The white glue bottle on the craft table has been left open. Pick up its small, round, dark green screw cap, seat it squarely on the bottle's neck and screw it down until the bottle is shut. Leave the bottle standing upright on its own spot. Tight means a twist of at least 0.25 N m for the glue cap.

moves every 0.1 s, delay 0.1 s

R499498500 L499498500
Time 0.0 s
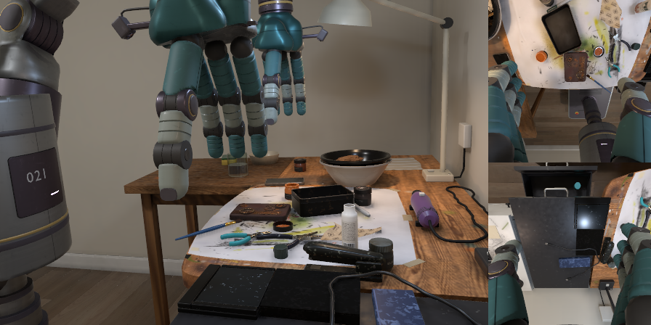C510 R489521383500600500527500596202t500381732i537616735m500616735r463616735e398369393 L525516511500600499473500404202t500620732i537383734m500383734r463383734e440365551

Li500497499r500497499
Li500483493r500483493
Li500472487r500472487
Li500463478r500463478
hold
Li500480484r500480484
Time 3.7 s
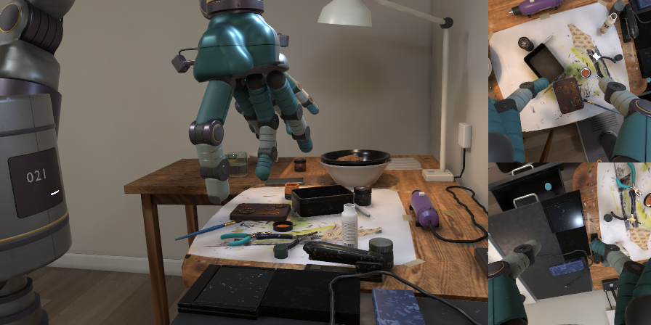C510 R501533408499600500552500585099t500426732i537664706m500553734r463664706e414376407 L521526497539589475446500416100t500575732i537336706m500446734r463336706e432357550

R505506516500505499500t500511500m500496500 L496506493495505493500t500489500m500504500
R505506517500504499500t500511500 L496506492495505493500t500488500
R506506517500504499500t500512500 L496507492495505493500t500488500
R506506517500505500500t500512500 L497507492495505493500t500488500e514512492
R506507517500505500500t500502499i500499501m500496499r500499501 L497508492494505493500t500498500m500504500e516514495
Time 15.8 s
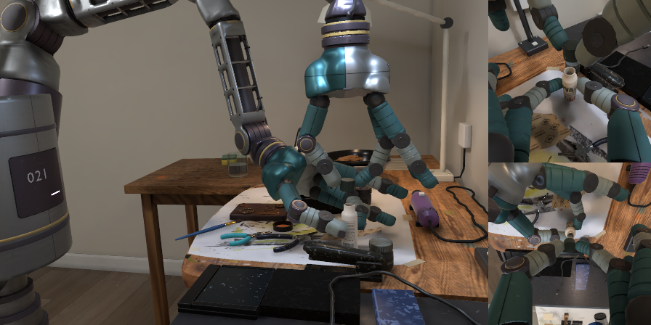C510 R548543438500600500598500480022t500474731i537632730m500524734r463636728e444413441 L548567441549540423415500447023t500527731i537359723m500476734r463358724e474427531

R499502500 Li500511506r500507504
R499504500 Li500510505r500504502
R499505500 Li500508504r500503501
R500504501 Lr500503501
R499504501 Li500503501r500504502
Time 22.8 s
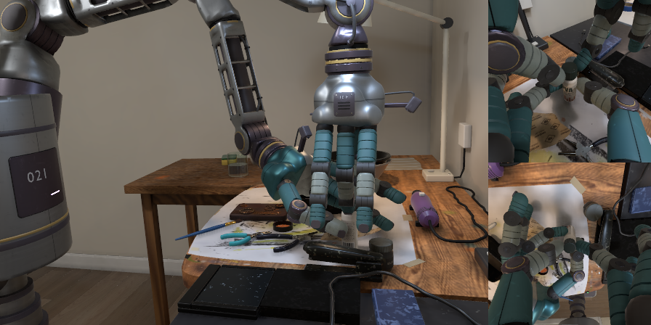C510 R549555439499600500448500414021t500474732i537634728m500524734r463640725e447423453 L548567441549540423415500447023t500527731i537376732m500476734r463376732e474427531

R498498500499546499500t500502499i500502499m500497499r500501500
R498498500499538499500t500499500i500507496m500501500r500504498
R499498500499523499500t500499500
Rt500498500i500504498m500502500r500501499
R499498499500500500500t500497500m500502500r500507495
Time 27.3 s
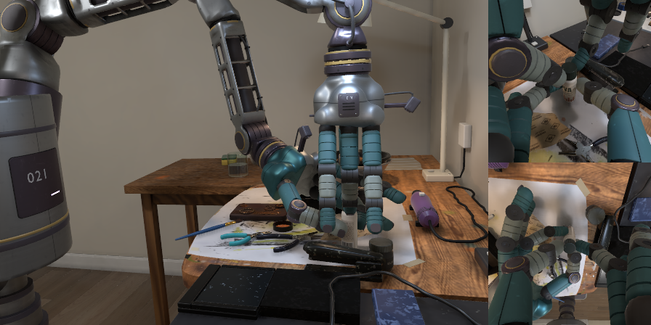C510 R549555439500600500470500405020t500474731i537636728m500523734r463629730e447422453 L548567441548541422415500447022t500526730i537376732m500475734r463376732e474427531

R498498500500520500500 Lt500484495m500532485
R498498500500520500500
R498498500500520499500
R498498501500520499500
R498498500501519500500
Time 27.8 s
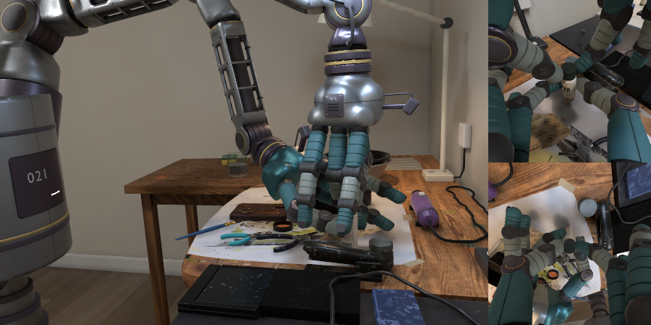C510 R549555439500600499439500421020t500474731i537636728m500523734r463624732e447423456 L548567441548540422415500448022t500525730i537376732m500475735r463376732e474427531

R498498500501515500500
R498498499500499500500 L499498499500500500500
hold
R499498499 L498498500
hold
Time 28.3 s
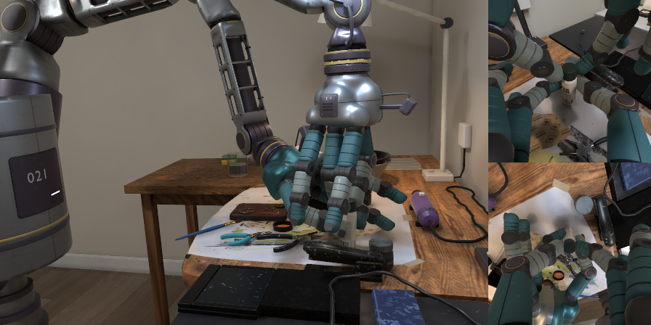C510 R549555439500600499435499424020t500475731i537636728m500523734r463624732e447423456 L548567441548540422415500448021t500526730i537376732m500476734r463376732e474427531

hold
R499498500500511499500t500518493m500471488
R499498500500520499500t500514495i500505497m500477491r500499501
R499498500500517500500t500516494m500474489
R499498499500507500500t500518493i500505496m500471488
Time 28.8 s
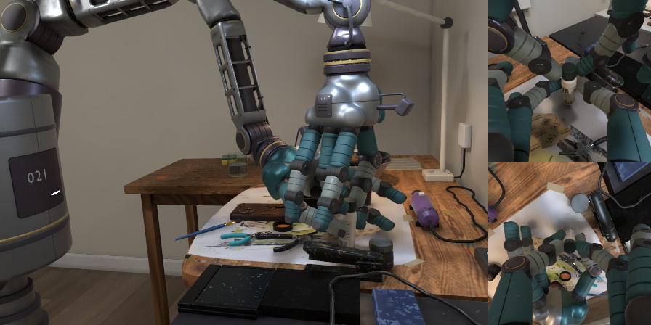C510 R549555439500600499422499437020t500475731i537638727m500523734r463623732e447423457 L548567441548540422415500448021t500525730i537376732m500476734r463376732e474427531

Rt500519493m500469487r500501500
Ri500502498
hold
R498498500500494499500
R498498500500481500500
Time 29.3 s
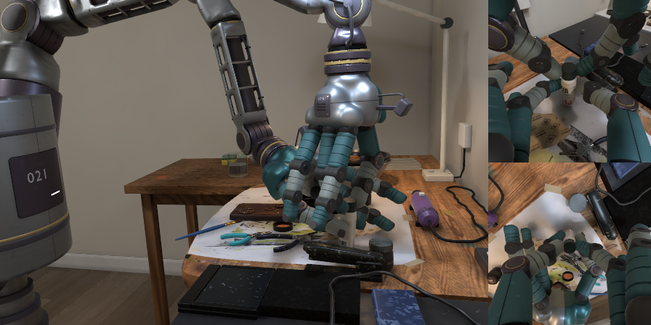C510 R549555439500600499424499435020t500475731i537633730m500523734r463625732e447423457 L548567441547540422414500448021t500525730i537376732m500476734r463376732e474427532

R499498500500477500500t500510496i500505497m500484494 Lt500492498m500517494
Rt500501500i500501500m500499500 Lt500499500m500500501
R499498499501497500500t500499500m500501500 Lt500500499m500499500
Rt500498500m500501500 Lt500501499m500498500
R498499499t500498500m500501500 Lt500502499m500499499
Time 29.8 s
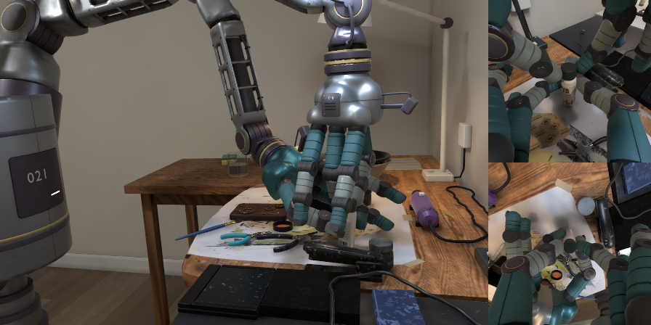C510 R549555439500600499439499421024t500473732i537634729m500525735r463624732e447423455 L548567441548540422415500448025t500527731i537376732m500474734r463376732e474427531

Rt500497500i500502499m500502500r500503499 Lt500502500m500498500
Rt500492500i500516490m500507500r500521489 Lt500509501i500483492m500492500r500483492
Rt500492500i500513491m500507500r500526484 Lt500508501i500478488r500478488
Rt500495500i500519486m500505500r500527482 Lt500507501i500478487m500495500r500478487
Ri500511492r500519486 Li500479485r500480486
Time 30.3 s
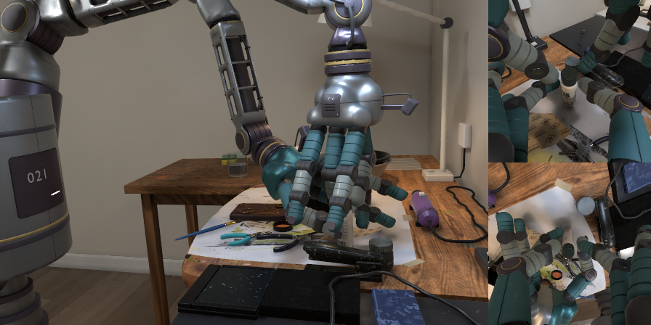C510 R549555439500600500438499421039t500465732i537645722m500532735r463649718e447423455 L548567441548540422415500448041t500535731i537356722m500466734r463356722e474427531

R498493499t500495500i500511492m500504500r500513490 L497496503t500506500i500483487m500495500r500481486
R498486499t500490500i500514488m500510500r500508494 L492492510t500511500i500487490m500490500r500486489
R497477500t500485500m500515500r500505496 L487487518t500514500i500492494m500487500
R493471502 L484483523r500497497
R486473503 L482482525
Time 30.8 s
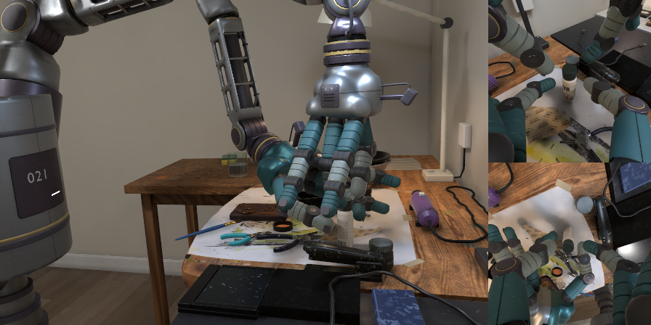C510 R548548439500600500438500421065t500453732i537663708m500546735r463663708e445417456 L544563447549541423415500447066t500548731i537336707m500454734r463337708e473421536

R478482505r500502498 L482483526
R471490507 L482483525e496485515
R468495507 L482483525e496487514
R468495507 L482482525i500500499
R468496507 L482482526
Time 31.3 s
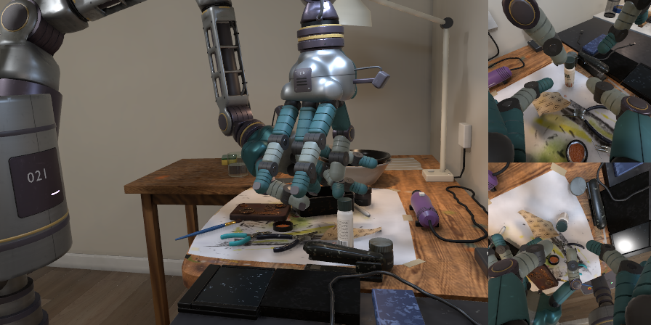C510 R535543443501600500438501421070t500450732i537664707m500548735r463662709e438400460 L535555461549541423415501447070t500550731i537337707m500452734r463336707e470411544

R470496507 L483483524i500499499
R473497506 L484485521
R479497504 L487488516
R484498503 L490491512
R489498501 L494494507
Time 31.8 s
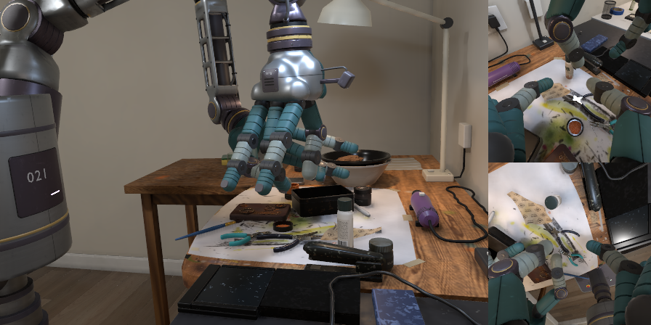C510 R524543446501600500438500421070t500450732i537664707m500548735r463662709e433390463 L529549471549541423415500447070t500550731i537335706m500452734r463336707e467404551

L497497503
hold
L499498499
hold
hold
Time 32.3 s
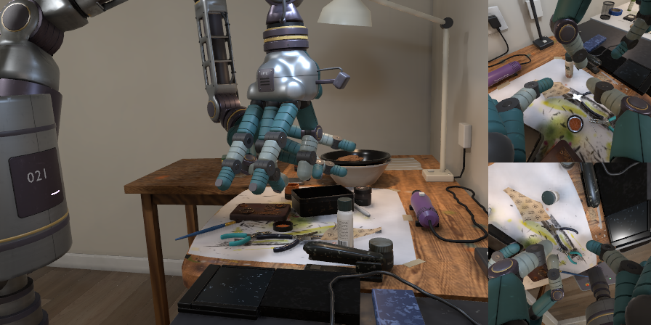C510 R522543446500600500438500421070t500450732i537664707m500548735r463662709e433390464 L528549472548540422415500448070t500550731i537336706m500452734r463336707e467404552

hold
hold
L499498500
hold
hold
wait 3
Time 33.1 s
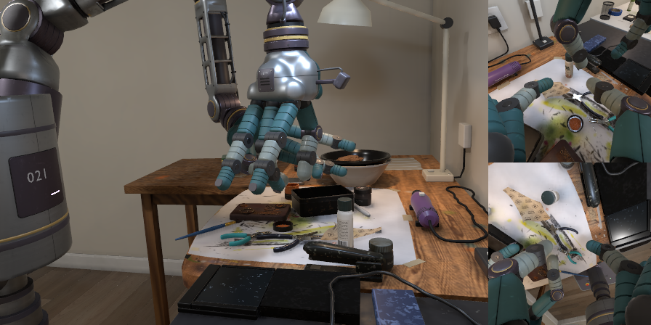C510 R522543446500600500438500421070t500450732i537664707m500548735r463662709e433390464 L528549472548540422415500448070t500550731i537336706m500452734r463336707e467404552

hold
hold
hold
hold
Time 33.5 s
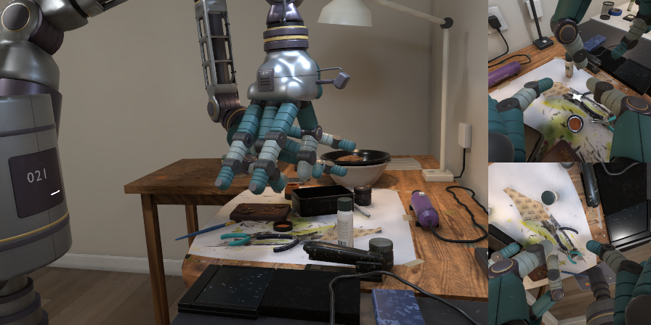C510 R522543446500600500438500421070t500450732i537664707m500548735r463662709e433390464 L528549472548540422415500448070t500550731i537336706m500452734r463336707e467404552

hold
L499498499
done
